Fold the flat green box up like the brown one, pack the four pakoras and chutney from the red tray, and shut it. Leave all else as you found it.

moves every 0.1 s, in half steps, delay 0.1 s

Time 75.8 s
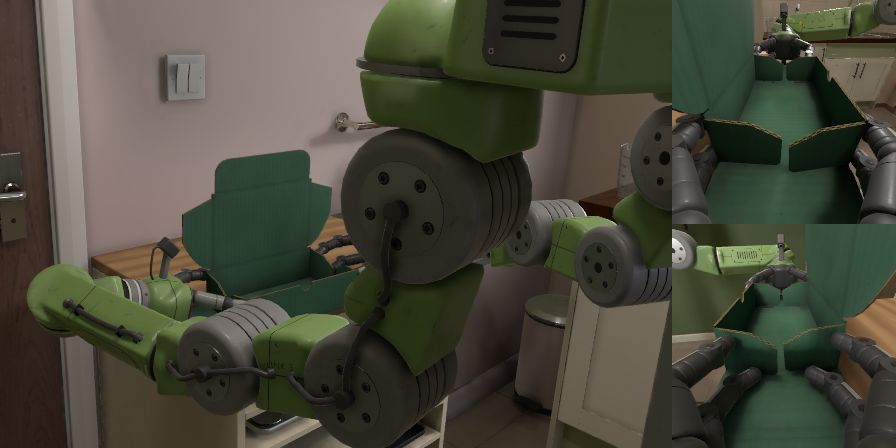C517 R504604530423522440438499579087t518448645i518552645m482528645r482470645e578574496 L464606497576523561562501422122t518570645i518432645m482431645r482571644e478584413

Rt501528498i500467497m500493498r500508498 Li500527504r500471505
Rt501528498i500467497m500493498r500507498 Lt501483504m500528504
Rt500530497i500473496m500492498r500508498 Lt500484504i500526505m500528505r500474505
R476504488506504494500t500531497i500480497m500492498r500508498 Lt500486503i500525505m500527505r500476505
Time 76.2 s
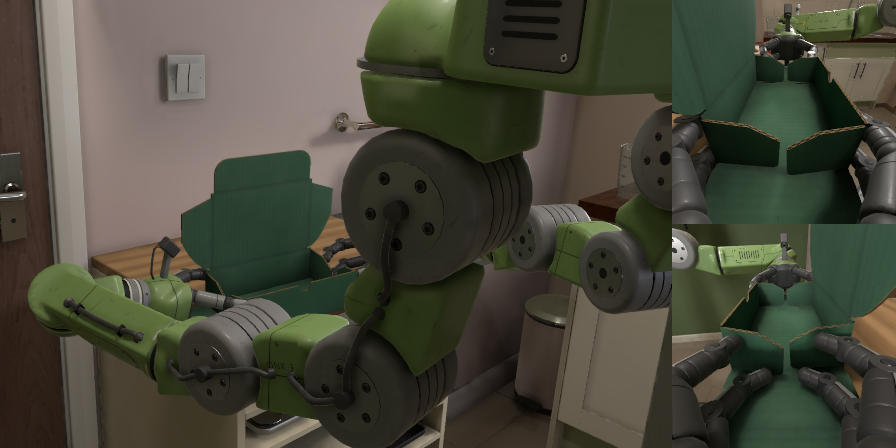C517 R505605528424522439437499578054t519455645i518525642m482519643r482482643e579574495 L464606497576523561563501422122t518568646i518430644m482428644r482569645e478584413

R486500506505508491500t500531497i500487498m500491498r500509498e497514492 Lt500488503i500525506m500528506r500479505e512502508
R502496521507510490500t500509503i500519506m500519505r500481505e506514497 Li500527506e510500507
R519496529t500506502i500522506e511508505 Lt501490502i500529506m500531507r500480503e506498508
R515496519t500502502 Lt501487502i500533506m500535507r500475503
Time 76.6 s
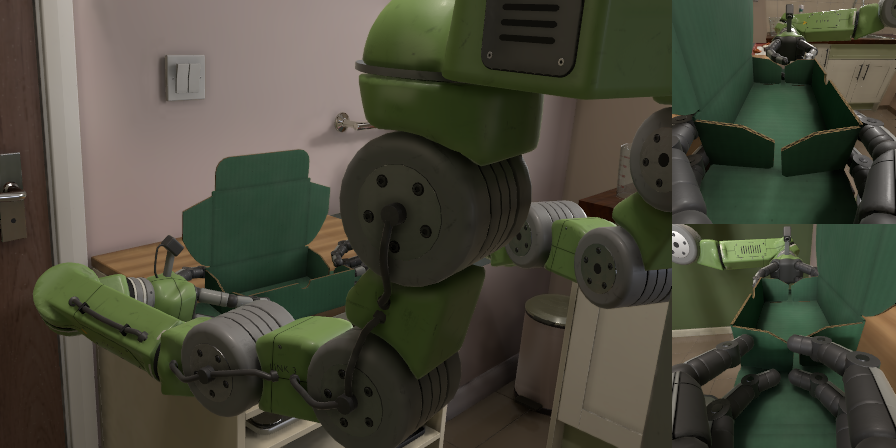C517 R506605531425526439436499577031t518466645i518513642m482514642r482486642e579574498 L465606499575523562564500423123t518565647i518426643m482425642r482566646e479584413

R506498506 Lt500480503i500536505m500538506r500466503
Rt501503500 Lt500477503i500537505m500539505r500462503
Lt500476503r500461503
R500498497500500500500 L501498499500500500500t500477503
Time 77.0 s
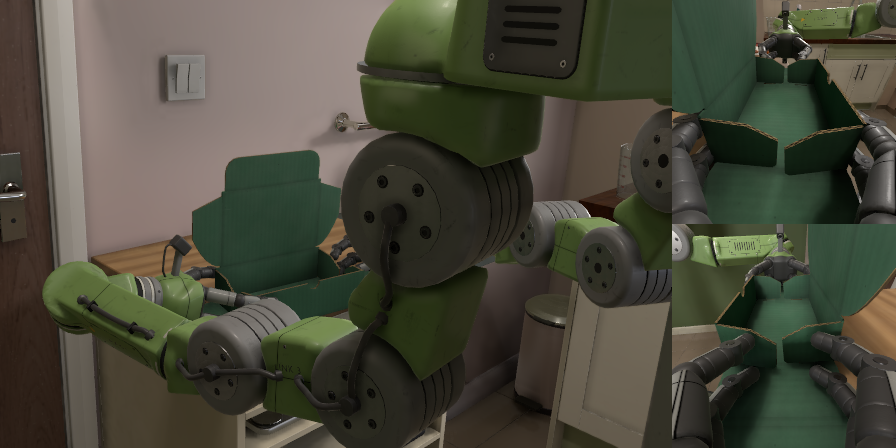C517 R508605534424527441439499579051t518466647i518533646m482533647r482467647e580574498 L467606500576523561563500422122t518567647i518429644m482427644r482568646e480584413

Rt500503500 Lr500462503
hold
Rt500502499 L501498499
Rt500501499
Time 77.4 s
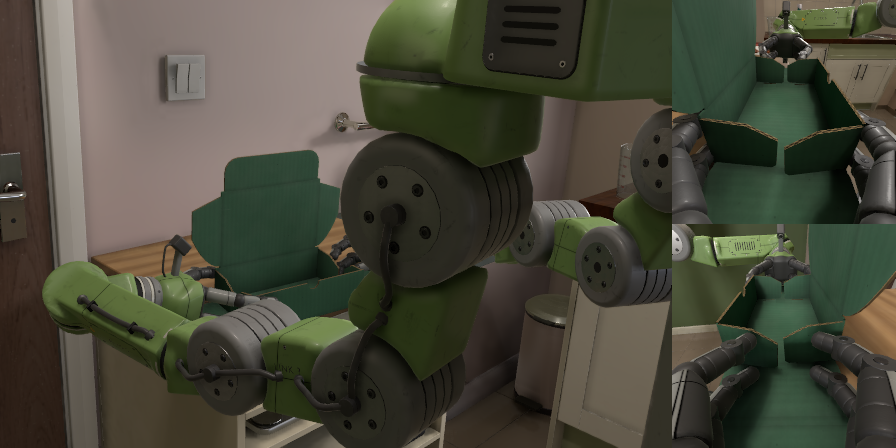C517 R508605534424527441438499579049t519468647i518534646m482534647r482466647e580574498 L467606500576523561563500422121t518567647i518429644m482427644r482567646e480584413

R501498499 Lt500478503i500535505m500537505r500464503
R506498503499502499500 L504498498503502500500
R514496511499504499500e506506508 L504498498503504500500t500479503i500534505m500535505r500465503e496498504
R535496527t500498500e513502521 L504498498e494496506
R555494538500504500500
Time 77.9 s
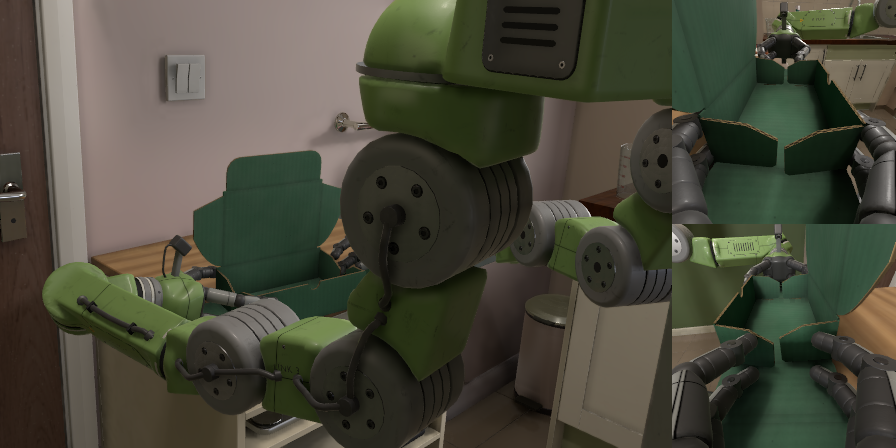C517 R509605535424527442439500580049t519468646i518534646m482534647r482466647e581574499 L467606500576522561562501422122t518567647i518429644m482427644r482568646e480584413

R565496534499516504500 L501498499500500500500
R568500521496528507500 Li500533505
R575502505496534510500
R579500492496534510500
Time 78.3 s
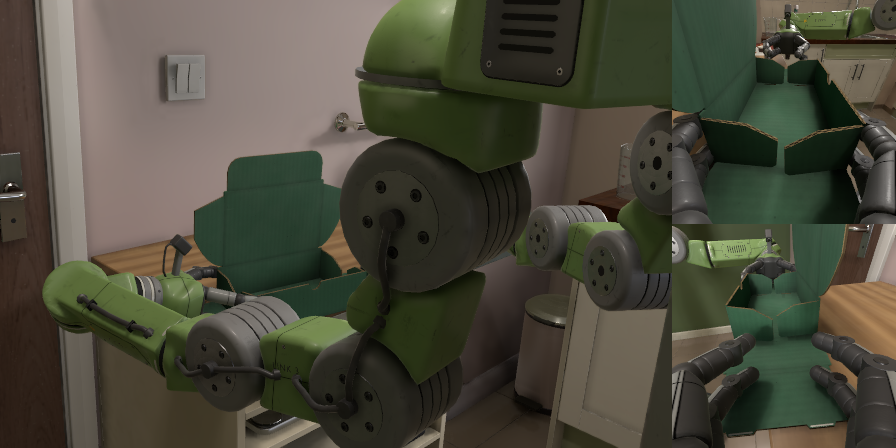C517 R522604543417525451449500586051t519466646i518534646m482534647r482466647e589577498 L467606500577523560562500421122t518567647i518429644m482427644r482568646e479583414

R584502481495534509500
R574504477496528507500
R542504485499516504500
Li500532505m500534505
